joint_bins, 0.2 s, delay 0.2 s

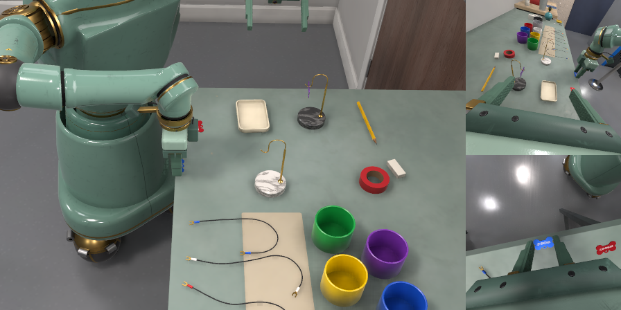R joints 133 33 -108 99 138 -99 42, 565 -146 12, 0 1 -100, -77 64 0, 38. L joints 83 69 -26 140 107 -78 -128, 502 188 181, 67 -58 -46, -65 -76 0, 110. Torso joints 126. Camera 1240 -631 919, -50 47 -73, 66 75 4

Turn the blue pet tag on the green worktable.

128 129 128 129 128 128 129 86 128 128 128 128 128 128 128 255 128
